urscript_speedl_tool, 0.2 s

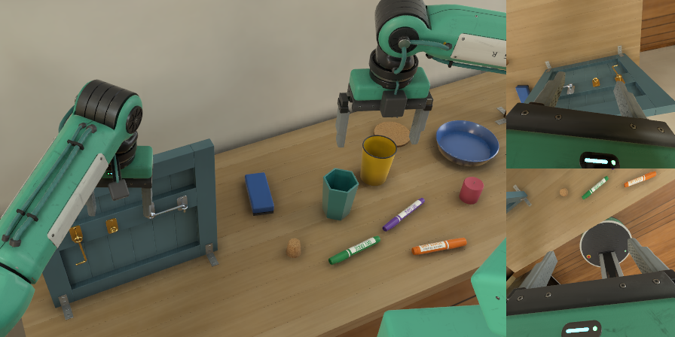R 214 670 749, 0 100 0, 100 0 8, 110. L -201 760 670, -7 100 3, -100 -6 -7, 76. Camera 1080, 1 71 71, 100 -2 0

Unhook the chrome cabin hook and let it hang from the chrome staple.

speedl(in_tool([0.000, 0.000, 0.000, 0.00, 0.00, 0.00]), a=5) # right
rq_move(0) # right
speedl(in_tool([0.006, -0.034, 0.031, -0.62, -0.29, 0.12]), a=5) # left
rq_move(116) # left
